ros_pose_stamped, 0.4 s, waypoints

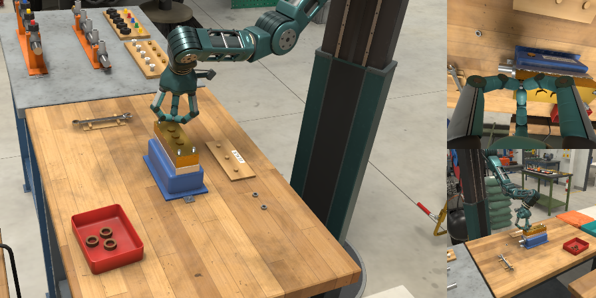R 500 -233 117, 7 -5 -100, 81 59 3, 8, tips 0 -13 136, 10 6 137, -11 6 136. Base. Camera 1417 469 807, -72 -43 -55, -56 82 9
pose: {position: {x: 0.5002, y: -0.2330, z: 0.1174}, orientation: {x: 0.454, y: 0.890, z: -0.006, w: 0.044}}
gripper: {position: 0.0079}
thumb: {thumb_x: 0.0000, thumb_y: -0.0126, thumb_z: 0.1359}
index: {index_x: 0.0103, index_y: 0.0059, index_z: 0.1365}
middle: {middle_x: -0.0107, middle_y: 0.0062, middle_z: 0.1364}
base: {forward: 0.0000, left: 0.0000, turn_left: 0.000}

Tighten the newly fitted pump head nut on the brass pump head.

pose: {position: {x: 0.5004, y: -0.2325, z: 0.1161}, orientation: {x: 0.229, y: 0.972, z: -0.013, w: 0.041}}
gripper: {position: 0.0155}
thumb: {thumb_x: 0.0000, thumb_y: -0.0162, thumb_z: 0.1359}
index: {index_x: 0.0130, index_y: 0.0075, index_z: 0.1364}
middle: {middle_x: -0.0135, middle_y: 0.0074, middle_z: 0.1363}
